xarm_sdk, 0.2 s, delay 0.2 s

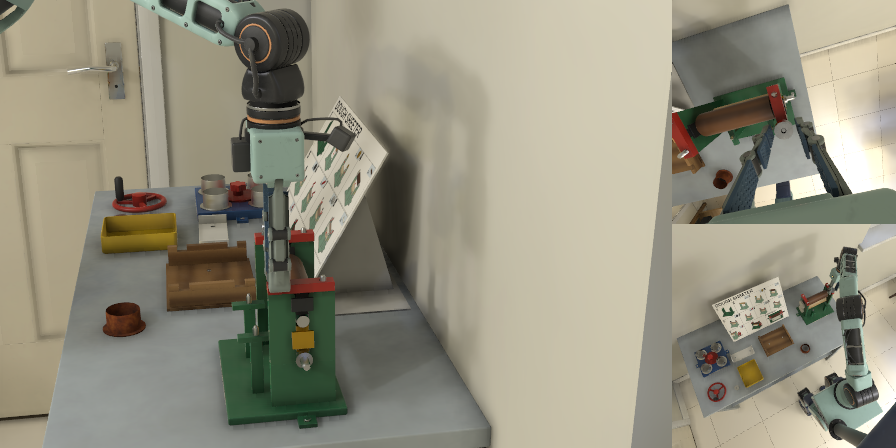R 586 -272 204, -1 0 -100, 0 -100 0, 40. Base. Camera 477 -1395 658, 15 93 -33, 99 -16 -1
arm.set_servo_cartesian([586.1, -271.9, 204.1, 179.8, 0.4, 0.2])
arm.set_gripper_position(247)
base.move(0.0, 0.0, 0.0)

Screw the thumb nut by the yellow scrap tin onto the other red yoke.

arm.set_servo_cartesian([586.1, -269.5, 221.9, 179.8, 0.4, 0.6])
